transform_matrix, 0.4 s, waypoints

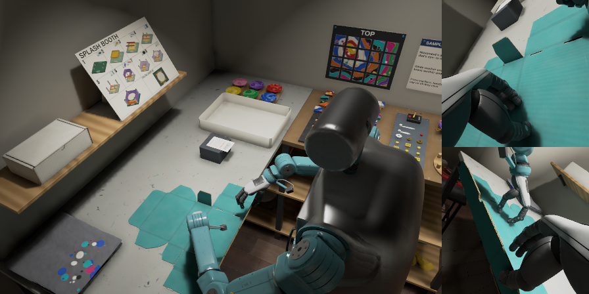R 379 -146 62, 18 16 -97, 73 64 24, 35, tips 14 22 124, 21 72 125, 4 72 125. L 501 27 17, 0 -1 -100, -66 75 -1, 32, tips 15 -24 124, 21 -71 125, 4 -71 125. Base. Camera 0 692 1129, 39 -66 -64, -88 -47 -5
right matrix: -0.664 0.726 0.178 0.379 0.748 0.645 0.160 -0.146 0.002 0.239 -0.971 0.062; gripper: 0.035; thumb: 0.014 0.022 0.124; index: 0.021 0.072 0.125; middle: 0.004 0.072 0.125
left matrix: -0.748 -0.664 0.004 0.501 -0.664 0.748 -0.007 0.027 0.001 -0.008 -1.000 0.017; gripper: 0.032; thumb: 0.015 -0.024 0.124; index: 0.021 -0.071 0.125; middle: 0.004 -0.071 0.125
base: 0.000 0.000 0.000

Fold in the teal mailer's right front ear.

right matrix: -0.665 0.729 0.160 0.428 0.747 0.649 0.146 -0.133 0.003 0.217 -0.976 0.067; gripper: 0.036; thumb: 0.015 0.021 0.124; index: 0.021 0.072 0.126
left matrix: -0.748 -0.664 -0.006 0.498 -0.664 0.748 0.003 0.031 0.002 0.006 -1.000 0.004; gripper: 0.035; thumb: 0.015 -0.022 0.124; index: 0.021 -0.072 0.126
